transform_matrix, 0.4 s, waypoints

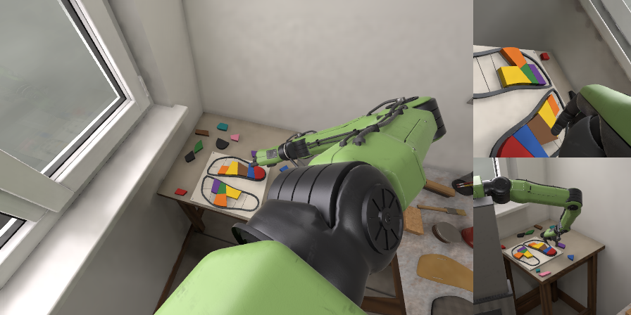R 303 -446 87, 28 -14 -95, 69 71 10, 34, tips 15 12 124, 15 81 125, 6 43 74, -10 40 66. Base. Head -49 56. Camera 97 -54 775, 37 -43 -82, -75 -66 0
matrix: -0.663 0.693 0.283 0.303 0.685 0.714 -0.144 -0.446 -0.302 0.098 -0.948 0.087; gripper: 0.034; thumb: 0.015 0.012 0.124; index: 0.015 0.081 0.125; middle: 0.006 0.043 0.074; ring: -0.010 0.040 0.066
base: 0.000 0.000 0.000
head: -0.851 0.969

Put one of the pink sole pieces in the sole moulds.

matrix: -0.655 0.699 0.288 0.302 0.690 0.708 -0.150 -0.446 -0.309 0.101 -0.946 0.129; gripper: 0.035; index: 0.015 0.080 0.125; middle: 0.006 0.043 0.073; ring: -0.010 0.040 0.065
